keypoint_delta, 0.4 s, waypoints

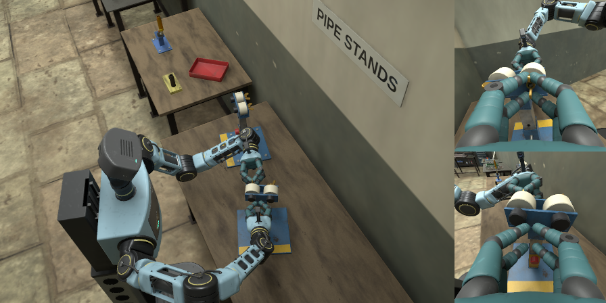R -1 1335 826, -1 36 93, 100 -2 1, 3, tips 19 -8 130, 19 11 131, -19 11 131, -19 -11 131. L -13 1315 930, 3 -1 -100, -98 19 -3, 0, tips 19 5 130, 19 -8 131, -19 -6 129, -19 8 129. Base. Camera 2375, -6 77 63, 100 8 0

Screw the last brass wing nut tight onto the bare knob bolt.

R490496510436500498558496503t505452500i500515500m500515500r500485500 L501499495501503501501503501t499473482i500541465m500536470r500461469 B500500500
